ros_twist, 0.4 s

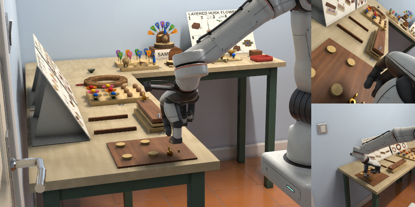R 513 -26 49, 1 -3 -100, -5 -100 3, 26, tips 23 33 155, 24 100 156, 9 62 105, -14 58 94, -30 55 85. Base. Camera 905 1393 562, -23 -94 -26, -97 24 -3

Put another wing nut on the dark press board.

twist: {linear: {x: 0.001, y: 0.002, z: -0.003}, angular: {x: 0.01, y: 0.00, z: 0.00}}
gripper: {position: 0.026}
thumb: {thumb_x: 0.000, thumb_y: 0.000, thumb_z: 0.000}
index: {index_x: 0.000, index_y: 0.000, index_z: 0.000}
middle: {middle_x: 0.000, middle_y: 0.000, middle_z: 0.000}
ring: {ring_x: 0.000, ring_y: 0.000, ring_z: 0.000}
little: {little_x: 0.000, little_y: 0.000, little_z: 0.000}
cmd_vel: {linear: {x: 0.000, y: 0.000}, angular: {z: 0.000}}
